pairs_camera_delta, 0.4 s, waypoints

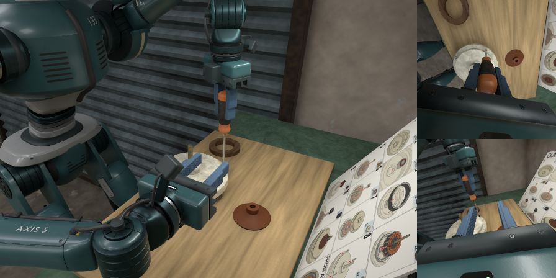R 1 45 522, 50 -42 75, 86 25 -44, 44. L 38 -63 690, 1 87 49, 55 40 -73, 29. Base. Camera 1318, 0 -87 -49

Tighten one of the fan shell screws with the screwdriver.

R: position x=+1 y=+1 z=+0 rotation rx=+0.0 ry=+0.0 rz=+0.1 | L: position x=+1 y=+3 z=+3 rotation rx=-0.1 ry=+47.7 rz=+27.0 grip=-29
